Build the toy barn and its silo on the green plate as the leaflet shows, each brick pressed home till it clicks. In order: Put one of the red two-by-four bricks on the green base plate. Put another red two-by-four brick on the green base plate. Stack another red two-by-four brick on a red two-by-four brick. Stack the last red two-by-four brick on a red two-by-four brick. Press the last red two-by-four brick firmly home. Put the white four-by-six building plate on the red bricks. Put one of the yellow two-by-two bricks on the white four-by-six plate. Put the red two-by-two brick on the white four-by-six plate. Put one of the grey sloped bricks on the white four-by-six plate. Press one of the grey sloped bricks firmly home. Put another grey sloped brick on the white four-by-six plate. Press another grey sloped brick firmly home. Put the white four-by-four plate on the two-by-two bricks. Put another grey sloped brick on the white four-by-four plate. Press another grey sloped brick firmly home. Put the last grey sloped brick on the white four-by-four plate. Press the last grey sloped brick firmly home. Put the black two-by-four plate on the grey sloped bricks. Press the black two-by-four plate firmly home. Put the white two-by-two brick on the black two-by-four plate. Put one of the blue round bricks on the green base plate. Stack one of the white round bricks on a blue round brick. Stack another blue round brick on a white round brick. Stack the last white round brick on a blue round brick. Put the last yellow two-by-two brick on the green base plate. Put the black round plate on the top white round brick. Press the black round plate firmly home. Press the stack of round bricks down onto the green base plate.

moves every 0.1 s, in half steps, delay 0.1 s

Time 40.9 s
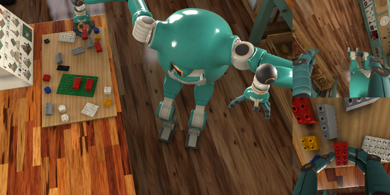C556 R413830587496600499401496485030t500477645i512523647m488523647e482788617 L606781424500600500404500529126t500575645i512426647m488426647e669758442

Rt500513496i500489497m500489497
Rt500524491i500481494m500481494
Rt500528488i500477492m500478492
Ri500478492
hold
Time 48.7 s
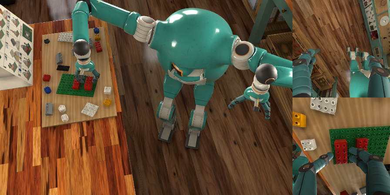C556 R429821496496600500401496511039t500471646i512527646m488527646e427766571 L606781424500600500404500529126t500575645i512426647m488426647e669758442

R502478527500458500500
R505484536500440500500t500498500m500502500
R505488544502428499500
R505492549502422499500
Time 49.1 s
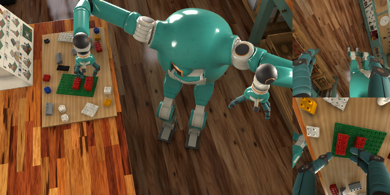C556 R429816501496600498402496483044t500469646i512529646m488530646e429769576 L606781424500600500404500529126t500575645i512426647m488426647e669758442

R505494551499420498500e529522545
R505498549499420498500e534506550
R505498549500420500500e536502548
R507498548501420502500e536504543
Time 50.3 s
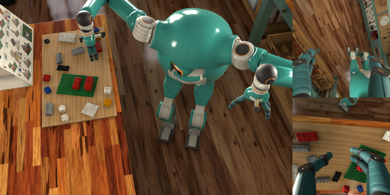C556 R432814533502600496536496407044t500469646i512530646m488530646e453776604 L606781424500600500404500529126t500575645i512426647m488426647e670758442

R507504548500418500500e547498529
R505502549500418500500e544506526
R505502549500420500500e543506522
R505504549500420500500e544498520
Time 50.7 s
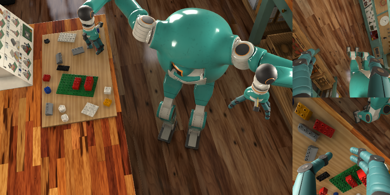C556 R434815543503600498582496443044t500469646i512530646m488530646e462777610 L606781424500600500404500529126t500575645i512426647m488426647e670758442

R505506549501420502500e543504518
R505506544501424502500e546496519
R504506541500432500500e540494515
R504504532500446500500
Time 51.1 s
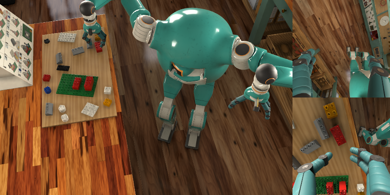C556 R435816553503600500600497498044t500469646i512530646m488530646e472777614 L606781424500600500404500529126t500575645i512426647m488426647e670758442

R503506522500460500500
R502510514500474500500
R500514508
R501514502
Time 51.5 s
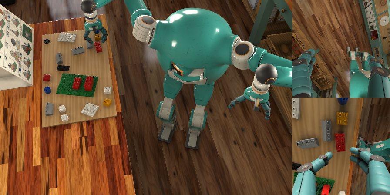C556 R435817559503600501596497529044t500469646i512530646m488530646e477779616 L606781424500600500404500529126t500575645i512426647m488426647e670758442

R500508500
R500504500
hold
hold
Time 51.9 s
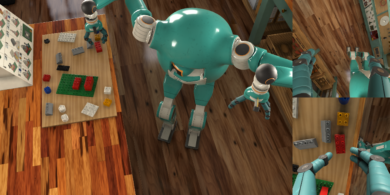C556 R435819559503600501595497530044t500469646i512530646m488530646e478781616 L606781424500600500404500529126t500575645i512426647m488426647e670758442

hold
R500510500
R499524503
R499536503
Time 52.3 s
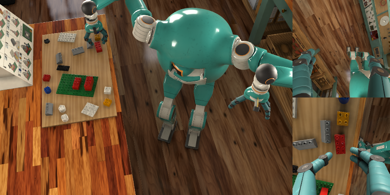C556 R435821559503600501595497530044t500469646i512530646m488530646e478781616 L606781424500600500404500529126t500575645i512426647m488426647e670758442

R499542503
R499536503
R498524501
R500514500
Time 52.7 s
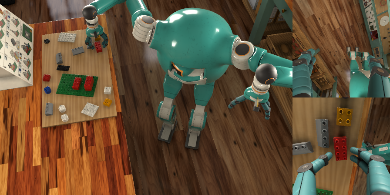C556 R435829560503600501596497529044t500469646i512530646m488530646e479786616 L606781424500600500404500529126t500575645i512426647m488426647e670758442

R500508500
hold
hold
Rt500504500i500496500m500496500
Rt500511500i500489500m500489500
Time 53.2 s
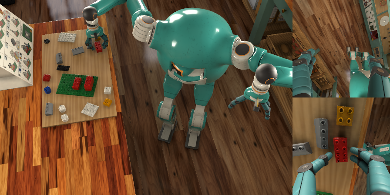C556 R435830560503600501596497529044t500469646i512530646m488530646e480787616 L606781424500600500404500529126t500575645i512426647m488426647e670758442

Rt500507498i500495499m500495499
Rt500502500i500498500m500498500
Rt500501500i500499500m500499500
Rt500512497i500491498m500491498
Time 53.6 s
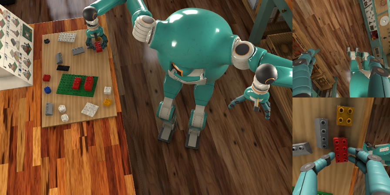C556 R435830560503600501596497529031t500476645i512524646m488524646e480787616 L606781424500600500404500529126t500575645i512426647m488426647e670758442

Rt500523491i500483495m500483495
Rt500528487i500478492m500478492
hold
Ri500478492m500478492
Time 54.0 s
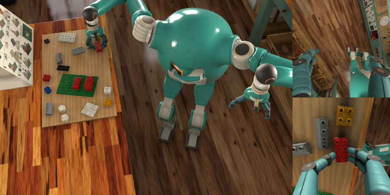C556 R435830560503600501596497529026t500479645i512522646m488522646e480787616 L606781424500600500404500529126t500575645i512426647m488426647e670758442

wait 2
R500496500
R500490500
R500478500
R500466500
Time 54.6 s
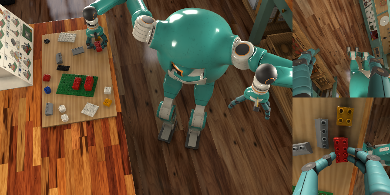C556 R435829560503600501596497529025t500479644i512522646m488522646e480786616 L606781424500600500404500529126t500575645i512426647m488426647e670758442

R499458496
R496456489502502499500
R486460462502506499500
R475466432500512500500
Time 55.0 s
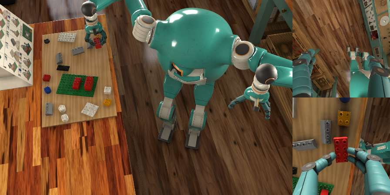C556 R434821559503600501596497529025t500479644i512522646m488522646e477781616 L606781424500600500404500529126t500575645i512426647m488426647e670758442

R464470404500518500500
R459476387500522500500
R458482379500524500500
R457488377498524501500
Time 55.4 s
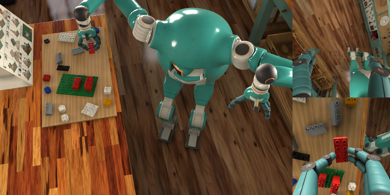C556 R428814540503600501598496517025t500479644i512522646m488522646e456772606 L606781424500600500404500529126t500575645i512426647m488426647e670758442

R456494378498524501500
R456498380498522501500
R460506387500522500500
R463510396501520502500e443496405
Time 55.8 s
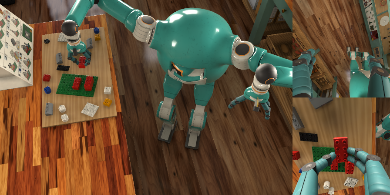C556 R419813514504600500600496500025t500479644i512522646m488522646e436765586 L606781424500600500404500529126t500575645i512426647m488426647e670758442

R472518423499514503500e463500430
R480522448499510503500
R490524474498506501500
R497522490
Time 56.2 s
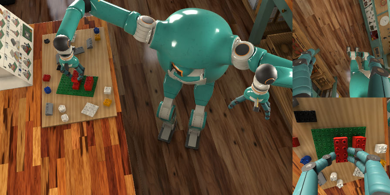C556 R413816496504600501599496488025t500479644i512522646m488522646e427763569 L606781424500600500404500529126t500575645i512426647m488426647e670758442

R500516500
R501508502
hold
hold
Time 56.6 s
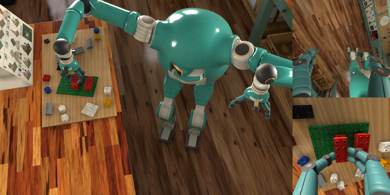C556 R412819495504600500599496487025t500479644i512522646m488522646e427763569 L606781424500600500404500529126t500575645i512426647m488426647e670758442

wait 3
R499508503499500498500
R497516505
R497518505499500498500
R499514503
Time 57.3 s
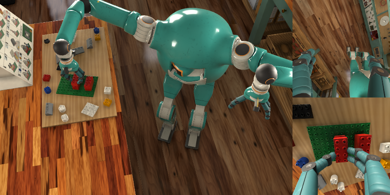C556 R412821495505600499599495487025t500479644i512522646m488522646e427764569 L606781424500600500404500529126t500575645i512426647m488426647e670758442

R500510500
hold
R500504500
hold
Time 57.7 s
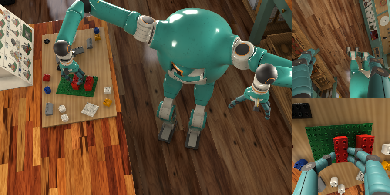C556 R412823496505600499599495488025t500479644i512522646m488522646e427764569 L606781424500600500404500529126t500575645i512426647m488426647e670758442

hold
R502500499
R502496499
R501494497500498500500
hold
R499502498
R500508500
